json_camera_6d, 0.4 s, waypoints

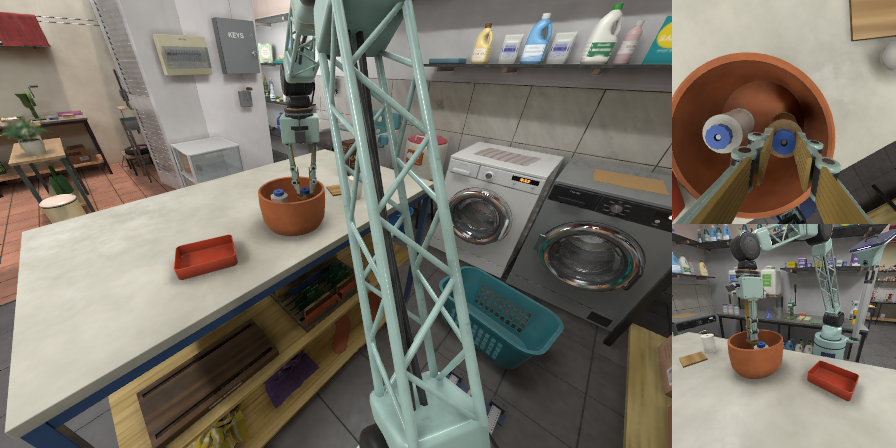R -114 -138 930, 1 85 53, 99 -6 8, 32. Camera 527, 0 -85 -53
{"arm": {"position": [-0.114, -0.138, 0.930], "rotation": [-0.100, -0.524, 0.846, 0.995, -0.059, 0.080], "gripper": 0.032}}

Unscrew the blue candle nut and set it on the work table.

{"arm": {"position": [-0.114, -0.137, 0.931], "rotation": [-0.117, -0.533, 0.838, 0.993, -0.055, 0.104], "gripper": 0.046}}
